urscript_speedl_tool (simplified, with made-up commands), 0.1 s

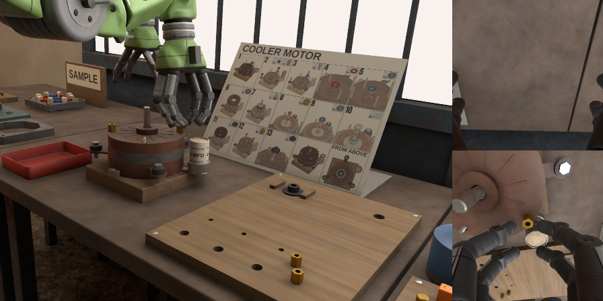R -67 193 800, 12 99 -12, 74 0 68, 22, tips 18 -20 147, 18 19 147, -18 18 147, -18 -18 146. L -207 182 1109, 0 100 0, -79 0 62, 126, tips 19 86 139, 18 -86 139, -18 -86 139, -18 87 139. Base. Camera 307, 2 30 95, 100 -6 0

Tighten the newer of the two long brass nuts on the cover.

right: speedl(in_tool([0.008, 0.034, 0.004, -0.35, 0.04, -2.21]), a=5)
right: rq_move(209)
right: set_thumb([0.000, 0.000, 0.000])
right: set_index([0.000, 0.000, 0.000])
right: set_middle([0.000, 0.000, 0.000])
right: set_ring([0.000, 0.000, 0.000])
left: speedl(in_tool([0.000, 0.000, 0.000, 0.00, 0.00, 0.00]), a=5)
left: rq_move(0)
left: set_thumb([0.000, 0.000, 0.000])
left: set_index([0.000, 0.000, 0.000])
left: set_middle([0.000, 0.000, 0.000])
left: set_ring([0.000, 0.000, 0.000])
set_base([0.000, 0.000, 0.00])
